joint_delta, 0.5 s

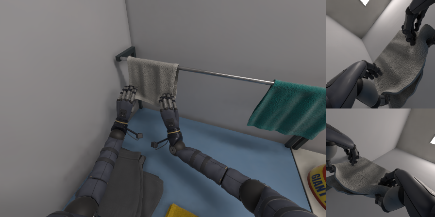R joints 36 13 -62 70 -116 -59 122, 656 -7 1037, 99 7 12, -13 27 96, 23, tips 17 39 120, 20 72 125, 4 81 124, -13 86 122, -28 87 109. L joints 25 3 -8 63 -10 48 9, 705 142 1043, 97 -23 12, 15 15 -98, 53, tips 15 -16 124, 21 -83 125, 4 -86 125, -13 -87 122, -27 -89 109. Torso joints 745. Base. Head 0 42. Camera 134 0 1463, 74 0 -67, 0 -100 0

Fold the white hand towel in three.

R459519524607556567413532t498473504i501510501m500501501r500496500l500498500 L438530493629499394531502t500504500i500501500m500503500r500504500l500504500 B500500500
